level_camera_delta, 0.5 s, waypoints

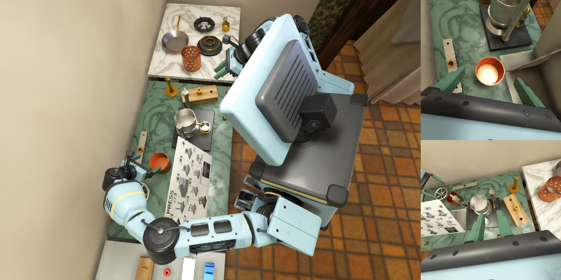R 27 652 572, -67 74 1, 2 0 100, 27. L -292 869 236, 31 79 53, 87 -1 -50, 108. Base. Camera 1801, 0 93 37, 100 0 0

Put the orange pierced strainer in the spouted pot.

R500500500 L523589530 B500500500
